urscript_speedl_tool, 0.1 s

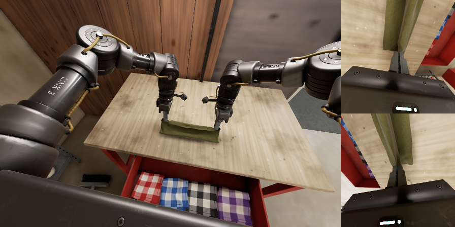R 232 549 368, -4 97 -24, 18 24 95, 2. L -26 546 416, -4 97 -24, -18 -24 -95, 2. Base. Camera 1457, 0 77 64, 100 0 0

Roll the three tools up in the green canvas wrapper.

speedl(in_tool([0.010, 0.065, 0.023, 0.16, 0.07, -0.01]), a=5) # right
rq_move(242) # right
speedl(in_tool([-0.002, -0.060, 0.032, -0.16, -0.04, -0.01]), a=5) # left
rq_move(242) # left
set_base([0.000, 0.000, 0.00])
